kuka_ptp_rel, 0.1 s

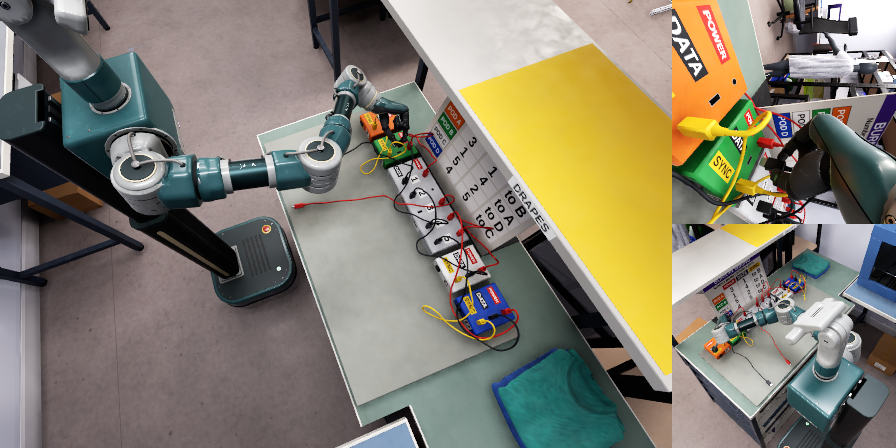R joints 78 10 -95 68 25 -94 47, 680 -80 922, 2 -73 -68, 100 0 3, 4, tips 16 33 124, 15 60 126, 6 45 63, -10 43 56, -22 42 51. Torso joints 703. Base. Camera 325 -592 1723, 9 37 -92, 93 -35 -5

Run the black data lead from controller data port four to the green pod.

PTP_REL {A1 -0.14, A2 -0.01, A3 -0.02, A4 -0.20, A5 -0.11, A6 0.20, A7 0.01}
GRIP(0.0)
SET_thumb({thumb_x -0.5, thumb_y -1.0, thumb_z 0.0})
SET_index({index_x -0.5, index_y 1.0, index_z 0.0})
